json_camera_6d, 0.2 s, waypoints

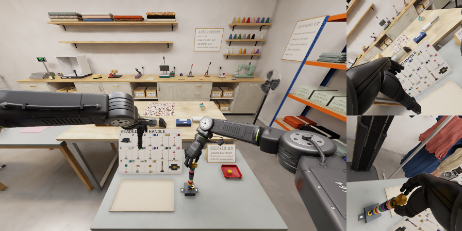R 96 232 560, 0 86 51, -78 32 -54, 33, tips 13 17 104, 20 62 105, 5 62 105, -8 34 55, -18 32 49. L -122 88 463, 0 86 51, 2 51 -86, 81, tips 13 10 103, 18 -89 104, 3 -90 105, -11 -90 102, -24 -88 86. Base. Camera 735, 0 -86 -51
{"right": {"position": [0.096, 0.232, 0.560], "rotation": [0.628, 0.397, -0.669, -0.778, 0.319, -0.541], "gripper": 0.033, "thumb": [0.013, 0.017, 0.104], "index": [0.020, 0.062, 0.105], "middle": [0.005, 0.062, 0.105], "ring": [-0.008, 0.034, 0.055], "little": [-0.018, 0.032, 0.049]}, "left": {"position": [-0.122, 0.088, 0.463], "rotation": [1.000, -0.011, 0.020, 0.023, 0.507, -0.862], "gripper": 0.081, "thumb": [0.013, 0.010, 0.103], "index": [0.018, -0.089, 0.104], "middle": [0.003, -0.090, 0.105], "ring": [-0.011, -0.090, 0.102], "little": [-0.024, -0.088, 0.086]}, "base": [0.000, 0.000, 0.000]}

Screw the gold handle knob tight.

{"right": {"position": [0.095, 0.230, 0.560], "rotation": [0.736, 0.344, -0.583, -0.677, 0.374, -0.634], "gripper": 0.032, "thumb": [0.013, 0.016, 0.104], "index": [0.020, 0.062, 0.105], "middle": [0.005, 0.061, 0.105], "ring": [-0.008, 0.034, 0.054], "little": [-0.017, 0.032, 0.049]}, "left": {"position": [-0.123, 0.088, 0.463], "rotation": [1.000, -0.012, 0.020, 0.024, 0.507, -0.862], "gripper": 0.081, "thumb": [0.013, 0.010, 0.103], "index": [0.018, -0.089, 0.104], "middle": [0.003, -0.090, 0.105], "ring": [-0.011, -0.090, 0.102], "little": [-0.024, -0.088, 0.086]}, "base": [0.000, 0.000, 0.000]}
